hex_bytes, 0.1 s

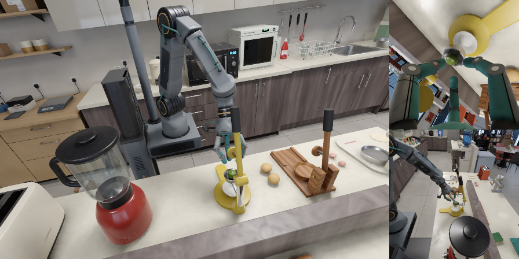R 81 459 494, 1 86 -51, 86 25 45, 37, tips 0 -25 146, 24 14 147, -22 13 146. Camera 617, -6 54 84, 99 10 0

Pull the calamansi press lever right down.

8178077D0800800800BC7800800800800800800800800800
